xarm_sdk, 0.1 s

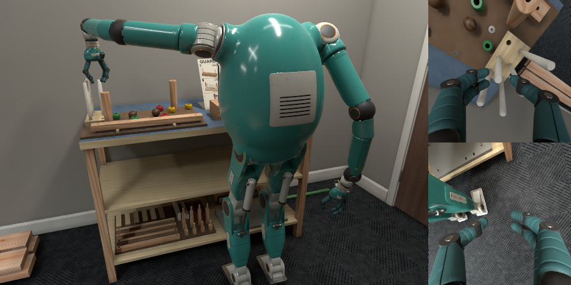R -99 -324 413, 30 13 -94, -24 -95 -21, 39, tips 0 -29 145, 12 28 147, -12 28 147. L 446 656 1011, 0 1 -100, -50 86 1, 35, tips 0 26 145, 12 -25 146, -12 -25 146. Base. Camera -1063 551 1237, 89 -28 -37, -30 -95 -1
right.set_servo_cartesian([-99.3, -324.1, 413.2, -167.6, -14.7, -17.7])
right.set_gripper_position(266)
right.move_thumb(0.0, -28.8, 145.5)
right.move_index(11.5, 27.7, 146.7)
right.move_middle(-11.5, 27.7, 146.7)
left.set_servo_cartesian([445.7, 655.6, 1010.6, 179.7, 0.1, -149.8])
left.set_gripper_position(234)
left.move_thumb(0.0, 26.5, 145.3)
left.move_index(11.5, -25.4, 146.2)
left.move_middle(-11.5, -25.3, 146.4)
base.move(0.0, 0.0, 0.0)

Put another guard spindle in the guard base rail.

right.set_servo_cartesian([-99.2, -324.1, 413.3, -167.6, -14.7, -17.7])
right.set_gripper_position(267)
right.move_thumb(0.0, -28.5, 145.2)
right.move_index(11.5, 28.0, 146.2)
right.move_middle(-11.5, 28.0, 146.2)
left.set_servo_cartesian([445.7, 655.6, 977.6, 179.8, 0.1, -149.8])
left.move_index(11.5, -25.5, 146.1)
left.move_middle(-11.5, -25.4, 146.3)
base.move(0.0, -0.1, 0.0)
